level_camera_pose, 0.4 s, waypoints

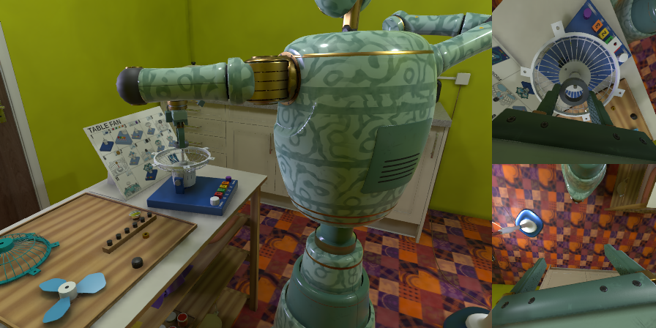R 529 172 1195, -1 100 0, -99 -1 13, 110. L -232 353 1057, 1 100 0, 31 0 -95, 51. Base. Camera 573, 0 38 92, 100 0 0
R632543549499600500401499513110 L442588514501600500531500405051 B500500500

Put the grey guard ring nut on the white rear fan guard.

R632543549499600500401499512110 L442599514501600500531500405041
